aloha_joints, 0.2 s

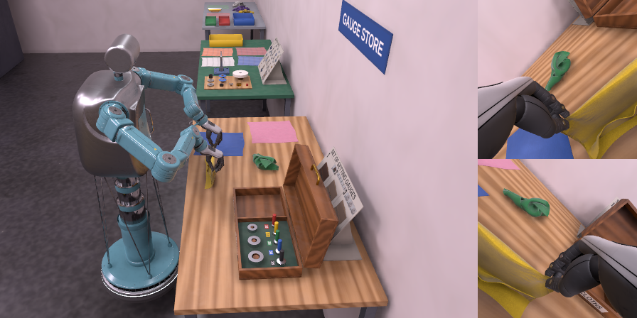R joints 65 39 -83 119 28 -84 81, 456 -128 105, 0 0 -100, 100 -1 0, 0, tips 15 37 124, 25 50 125, 9 51 125. L joints 71 35 -89 117 30 -83 85, 454 102 105, 0 0 -100, -100 2 0, 0, tips 15 -37 124, 25 -50 125, 6 -51 125. Torso joints 379. Base. Camera 470 -1682 1143, 5 84 -53, 100 -6 0
[1.232, 0.611, -1.554, 2.048, 0.527, -1.455, 1.477, 0.00, 0.015, -0.037, 0.124, 0.025, -0.050, 0.125, 0.006, -0.051, 0.125, 1.140, 0.683, -1.449, 2.078, 0.492, -1.466, 1.413, 0.00, 0.015, 0.037, 0.124, 0.025, 0.050, 0.125, 0.009, 0.051, 0.125, 0.379, 0.000, 0.000, 0.000]

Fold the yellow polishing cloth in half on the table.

[1.283, 0.623, -1.509, 2.110, 0.603, -1.524, 1.466, 0.00, 0.017, -0.058, 0.116, 0.020, -0.039, 0.121, 0.005, -0.041, 0.119, 1.192, 0.694, -1.410, 2.147, 0.568, -1.543, 1.409, 0.00, 0.018, 0.058, 0.116, 0.021, 0.039, 0.121, 0.006, 0.041, 0.120, 0.380, 0.000, 0.000, 0.000]
